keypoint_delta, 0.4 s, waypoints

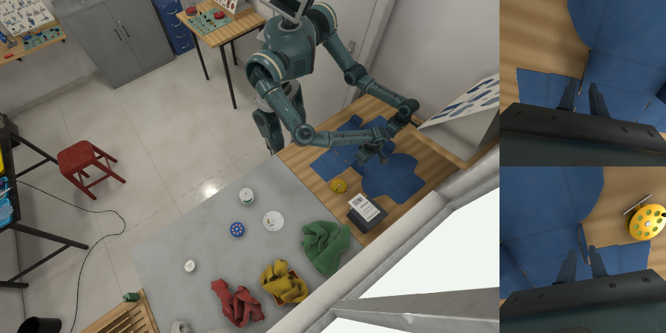R 437 1025 597, 0 100 1, -82 1 -57, 24. L 605 1029 738, 1 100 0, -81 0 -58, 24. Base. Camera 1116, -9 86 51, 99 11 0

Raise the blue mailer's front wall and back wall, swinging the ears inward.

R498530499495500496507500504 L499507500 B499500500
